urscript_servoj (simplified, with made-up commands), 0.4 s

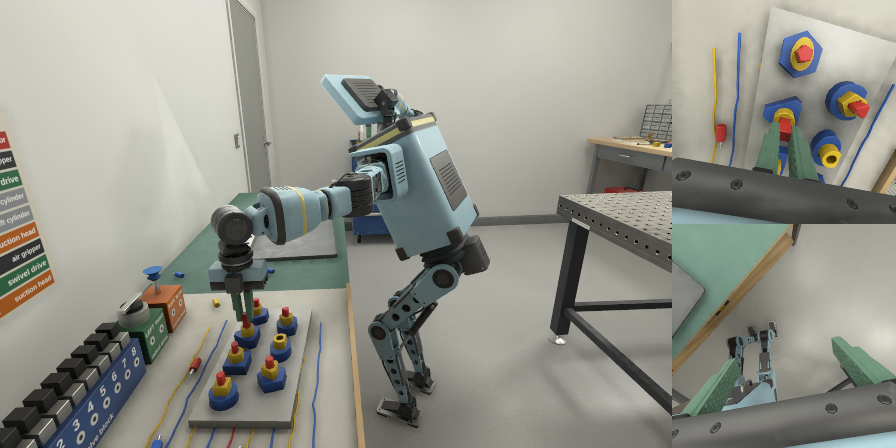R joints 160 66 -84 123 -48 115 -112, 307 -303 331, 0 0 -100, 0 -100 0, 110. L joints 107 111 -84 51 -84 89 -122, 101 852 87, -1 -1 -100, -89 -47 1, 12. Torso joints 396. Base. Camera -424 1340 528, 48 -81 -33, -87 -49 -4
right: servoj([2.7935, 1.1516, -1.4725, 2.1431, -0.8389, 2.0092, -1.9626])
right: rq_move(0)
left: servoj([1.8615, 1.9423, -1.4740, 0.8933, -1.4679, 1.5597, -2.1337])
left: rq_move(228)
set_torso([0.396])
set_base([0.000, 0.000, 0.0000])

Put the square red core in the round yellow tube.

right: servoj([2.7940, 1.1493, -1.4725, 2.1425, -0.8383, 2.0090, -1.9611])
left: servoj([1.9222, 1.9373, -1.5525, 0.8916, -1.4706, 1.5284, -2.1354])
left: rq_move(255)
